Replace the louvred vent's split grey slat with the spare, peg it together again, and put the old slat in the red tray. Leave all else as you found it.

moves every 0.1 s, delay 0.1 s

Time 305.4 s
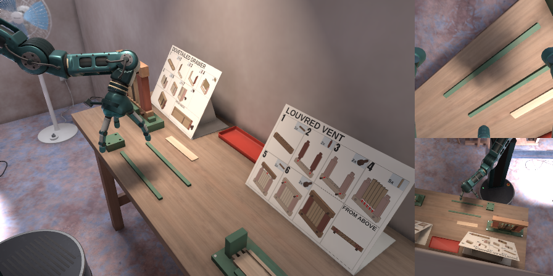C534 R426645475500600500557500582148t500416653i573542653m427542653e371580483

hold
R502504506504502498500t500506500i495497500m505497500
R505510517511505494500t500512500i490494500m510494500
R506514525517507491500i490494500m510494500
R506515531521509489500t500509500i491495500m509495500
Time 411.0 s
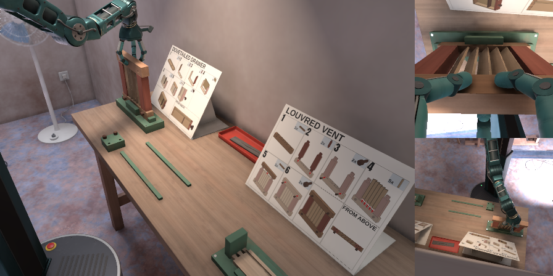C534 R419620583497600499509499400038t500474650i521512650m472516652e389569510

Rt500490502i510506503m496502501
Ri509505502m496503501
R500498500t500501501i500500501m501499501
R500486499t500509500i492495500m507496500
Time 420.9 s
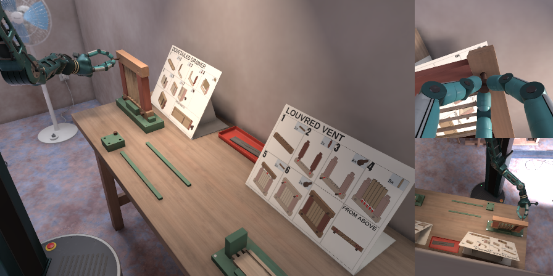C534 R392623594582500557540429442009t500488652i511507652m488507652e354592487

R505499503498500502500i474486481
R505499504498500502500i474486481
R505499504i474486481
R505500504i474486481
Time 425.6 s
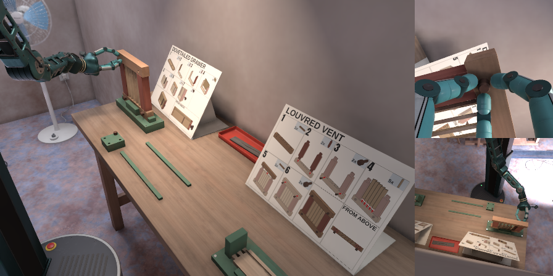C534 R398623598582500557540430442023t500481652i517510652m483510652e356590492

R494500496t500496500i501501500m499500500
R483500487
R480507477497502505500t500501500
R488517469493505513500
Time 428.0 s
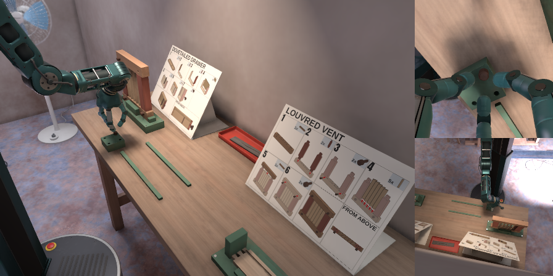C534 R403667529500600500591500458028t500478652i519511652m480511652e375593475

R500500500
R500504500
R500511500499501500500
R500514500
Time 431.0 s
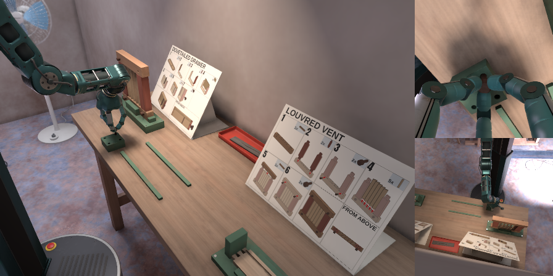C534 R403668529502600500590498457009t500488652i512507652m489506651e374593475

R501483509505496485500t500527482i467480471m532482473
R502488511505496483500i468481473m531482474
R502489511506496483500t500521487i474484480m525486481
R502489510506496483500t500520488i475484481m524486482
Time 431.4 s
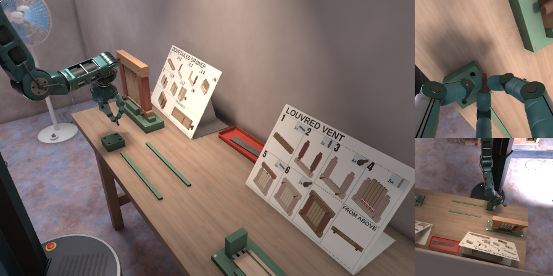C534 R405659533521597507591483461009t500488651i512507651m489506651e368596471

R502488508506496483500i475484481
R502488508506495483500i475484481
R501487508506495483500
R501487508506496483500
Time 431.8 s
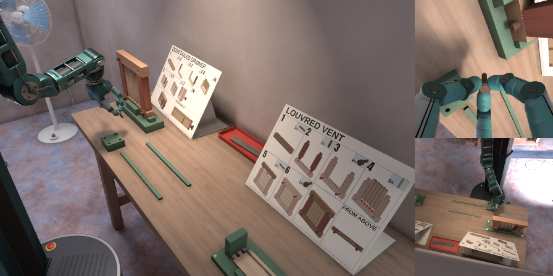C534 R406654537544588517586464465009t500488651i512507652m489506651e362597465

R501487507506496483500
R502486507506495482500
R502485506506495483500
R502485506506495483500
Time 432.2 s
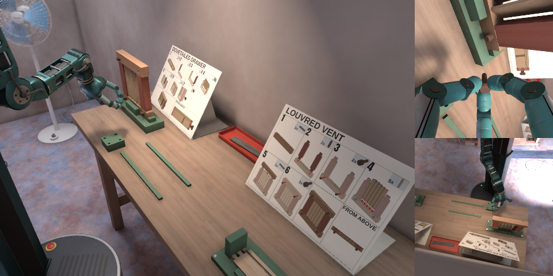C534 R408648541563573527577446466009t500488651i512507652m489506651e358598459

R501485505506495483500i475484481
R501484505507495483500i475484481
R501484505507495483500i475484481
R502484506506495483500i475484481
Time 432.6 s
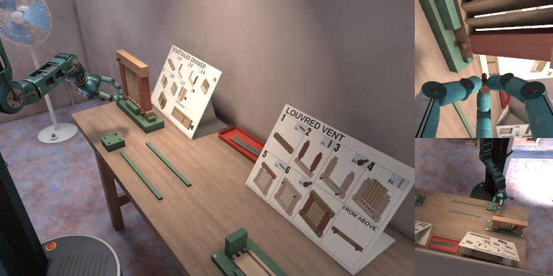C534 R409640544577550539563430466009t500488651i512507652m489506651e355598452

R502484505506495483500i475484481
R502483505506495483500i475484481
R502483504506494483500i475484481
R503481504506494483500i475484481
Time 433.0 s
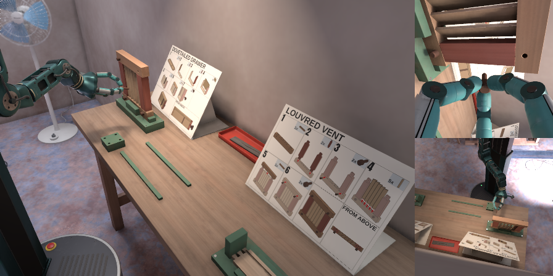C534 R410633546583529547549421464009t500488651i512507652m489506651e354598449

R504482505506495484500i475483481
R507484508505495486500i475483481
R512487511504496488500i475483481
R515492512503498493500i475483481
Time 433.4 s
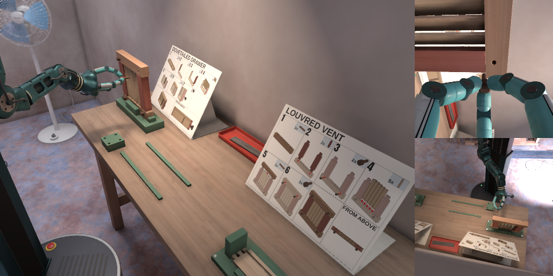C534 R411625549583506555533414460009t500488651i512507652m489506651e353598447

R515497511i475483481
R509500506i475483481
R503500502i475483481
Ri475483481
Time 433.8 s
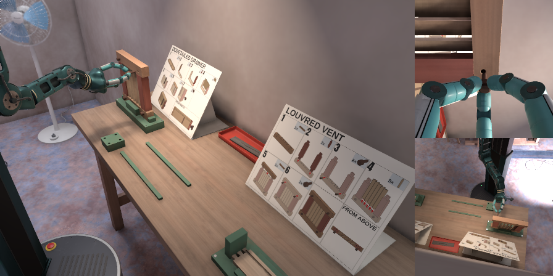C534 R417623553582499557528413458009t500488651i512507652m489506651e354598451

Ri475483481
Ri475483481
Ri475483481
Ri475483481
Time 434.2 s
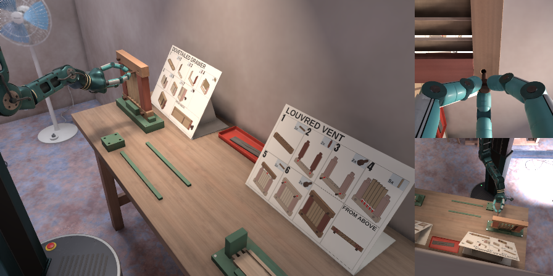C534 R417623553582500557528414459009t500488651i512507652m489506651e354598451

Ri475483481
Ri475483481
Ri475483481
Ri475483481
Ri475483481
R501501501i475483481
R502501503i475483481
R504501504i475483481
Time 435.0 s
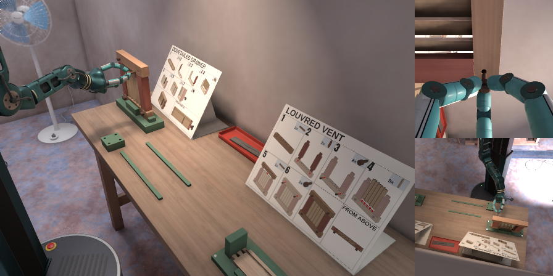C534 R417623553582500557528414459009t500488651i512507652m489506651e354598451

R505501503i475483481
R505500503i475482481
R505500503499499500500i475482481
R505499504499499501500i475482481
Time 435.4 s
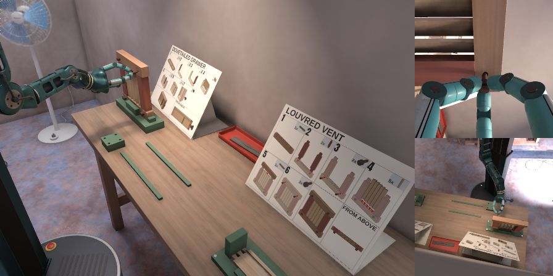C534 R419623555582500557528413459009t500488651i512507652m489506651e355598453

R505499504499500502500t501520488i475482481
R505499504499500502500t501520488i475482481
R505499504499500502500t501520488i475482481
R505500504t501520488i475482481
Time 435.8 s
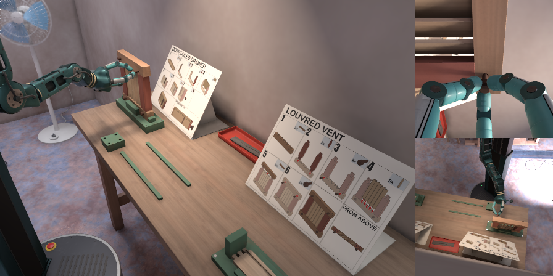C534 R421623556582502557530414460009t500488651i512507652m489506651e355598455

R505501504499500501500t501522487i474481479m526485481
R505501504t501522487i474481479
R506500504t501524485i471480476m528483478
R506500505t501527483i468478472m531482474
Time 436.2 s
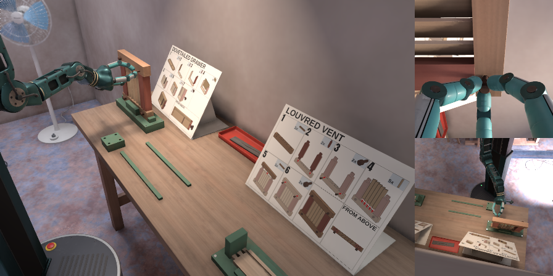C534 R422623557582504557531413461009t500488651i512507652m489506651e356598457

R507500506t501528481i467477469m533481471
R508501506t501528481i467477469
R507501505t501528481i467477469
R507500505t501528481i467477470
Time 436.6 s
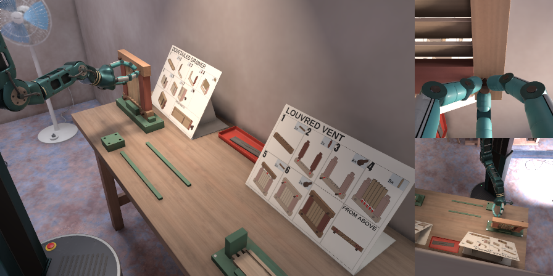C534 R424623559582504557531413461008t500489651i512507651m489506651e357598458

R509501507t501528481i467477470
R510501508t501528481i467477470
R511501508t501528481i467477470
R512501509t501528481i467477469
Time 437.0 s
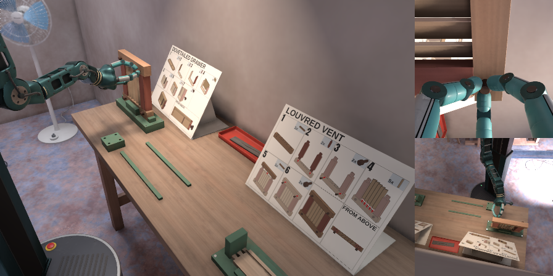C534 R425623559582504557531413461008t500489651i512507651m489506651e358598460

Rt501528481i467477470
R502501502
R502501502
hold
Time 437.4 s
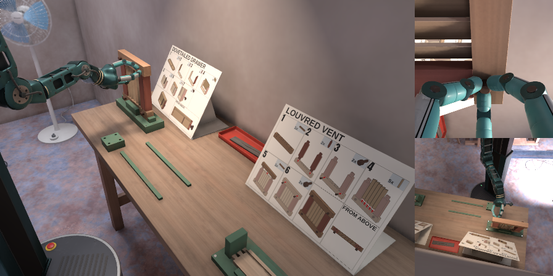C534 R426623560582504557531413461008t500489651i512507651m489506651e358598460

hold
hold
hold
R499501499501501498500
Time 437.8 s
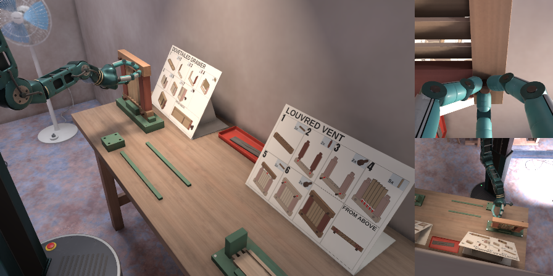C534 R426623560582504557531413461008t500489651i512507651m489506651e358598460

R495502495502501497500
R493502494
R493501494
R494500495
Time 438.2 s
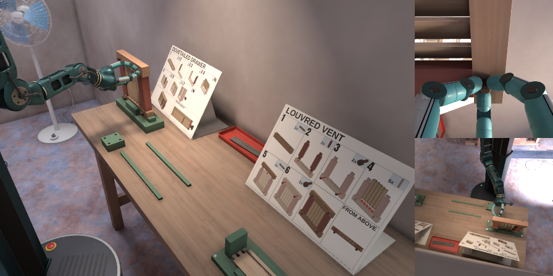C534 R425623558582500557529413459008t500489651i512507651m489506651e357598458

R496500496
R500500500
R504500503
R505500503
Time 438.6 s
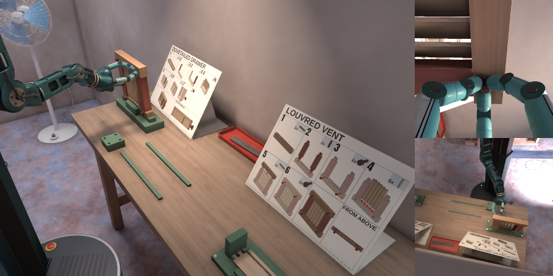C534 R423623557582500557529413459008t500489651i512507651m489506651e356598457

R503500502
hold
hold
Rt500522486i473484479m526484479
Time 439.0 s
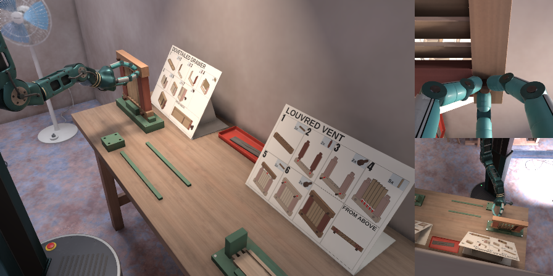C534 R424623558582501557529413459008t500489651i512507651m489506651e357598458

Rt500508496i490494495m510494495
Rt500499500i500500501m500500501
Rt500499500i501500500m499500500
Rt500499499i501501499m499501499
Rt500498499i501501499m499501499
Rt500495500i504502500m496502500
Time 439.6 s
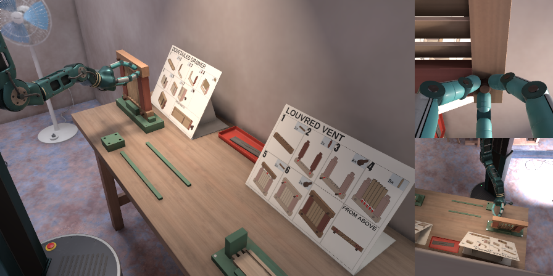C534 R424623558582501557529413459013t500486652i514508652m487508652e357598458

Rt500494500i505503500m495503500
Rt500495501m496502501
Ri503502501
Rt500496501i504502501m496502501
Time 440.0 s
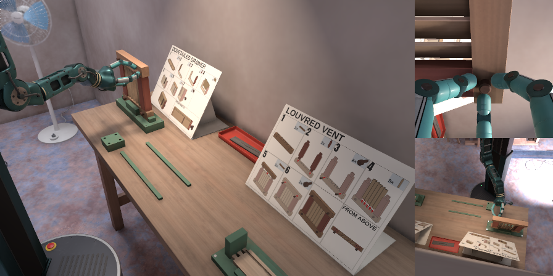C534 R424623558582501557529413459024t500480652i518510652m483510652e357598458

R494498496t500491501i508504501m492505501
R487495490t500488500i512507500m489506500
R478492484i508505500
R472489481t500495500
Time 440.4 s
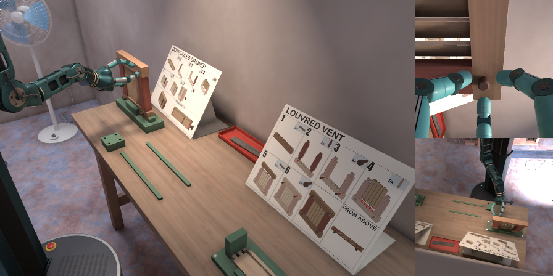C534 R422622556582501557529413459040t500472653i525514653m476514653e356598455

R470488479
R470489479
R474491481501500499500
R480492485
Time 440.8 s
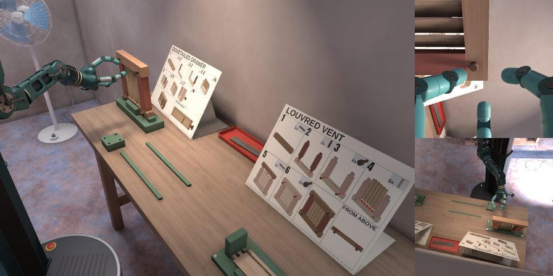C534 R409618548582501557529413459050t500467653i529517652m471517652e353597444

R489495492
hold
hold
hold
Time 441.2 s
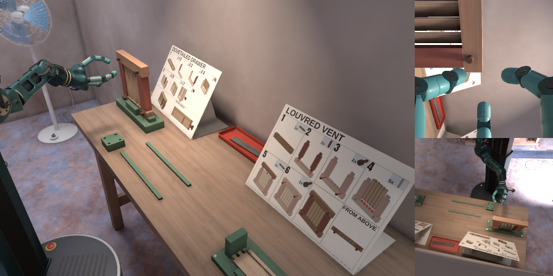C534 R404615544582500557528413459050t500467653i529517652m471517652e354596439

hold
hold
hold
hold
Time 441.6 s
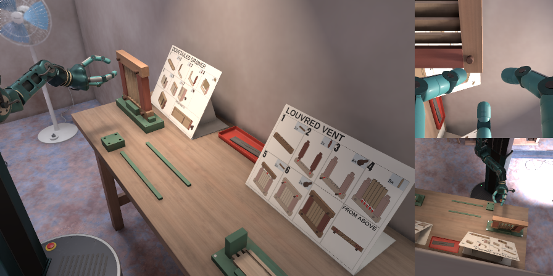C534 R404615544582500557528413459050t500467653i529517652m471517652e354596439

hold
hold
hold
hold
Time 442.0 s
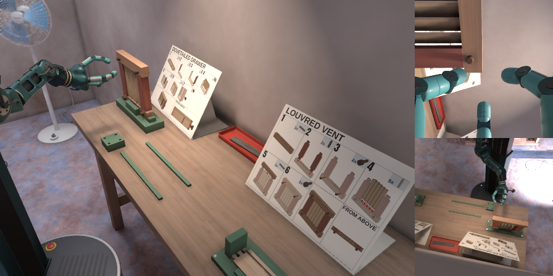C534 R404615544582500557528413459050t500467653i529517652m471517652e354596439

done
